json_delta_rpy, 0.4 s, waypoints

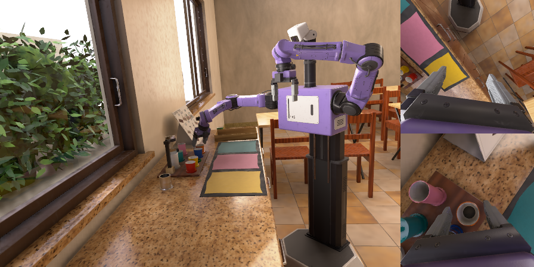R 474 -522 80, -1 -50 -87, -100 1 0, 74. L 411 106 375, 0 0 -100, 0 100 0, 94. Base. Camera 1443 905 543, -55 -80 -23, -80 58 -10

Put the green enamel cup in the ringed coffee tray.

{"right": {"position": {"x": -45.8, "y": -26.3, "z": 55.2}, "rotation": {"roll": 1.9, "pitch": 0.1, "yaw": -1.9}}, "left": {"position": {"x": -0.2, "y": 0.2, "z": 0.1}}}
